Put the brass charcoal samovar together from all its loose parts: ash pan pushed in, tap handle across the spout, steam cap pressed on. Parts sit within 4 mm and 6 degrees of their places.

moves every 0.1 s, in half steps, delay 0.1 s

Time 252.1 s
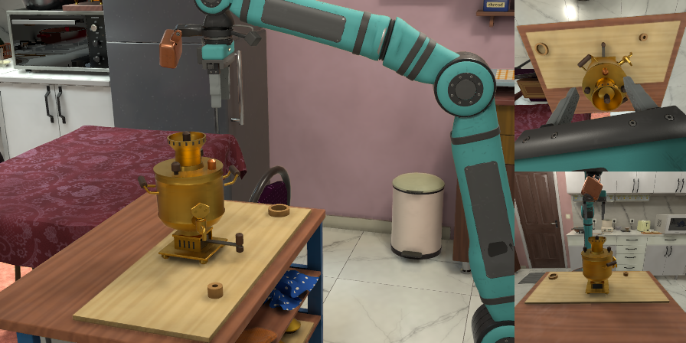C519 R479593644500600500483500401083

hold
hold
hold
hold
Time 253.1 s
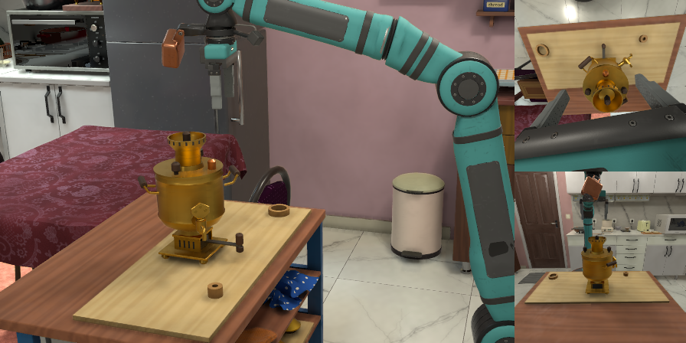C519 R479593644500600500483500401110

done
